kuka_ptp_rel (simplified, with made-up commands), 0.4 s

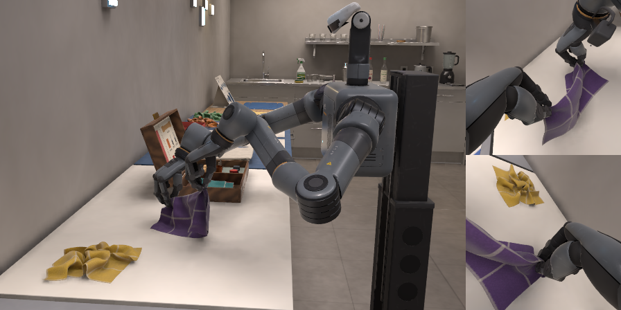R joints 55 39 -63 102 41 -61 44, 605 13 921, 0 1 -100, 86 52 1, 0, tips 15 36 124, 24 50 125, 6 49 124, -14 42 56. L joints 27 57 -32 139 38 -91 58, 494 147 1014, -1 -1 -100, -99 10 1, 0, tips 17 -38 124, 24 -51 125, 6 -49 124, -14 -43 56. Torso joints 664. Base. Camera 372 1586 1415, 2 -98 -21, -100 -3 1

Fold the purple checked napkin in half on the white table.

R: PTP_REL {A1 -0.39, A2 1.04, A3 0.59, A4 2.05, A5 -0.69, A6 -1.61, A7 1.93}
L: PTP_REL {A1 0.01, A2 -0.01, A3 -0.02, A4 0.05, A5 -0.03, A6 -0.05, A7 0.04}
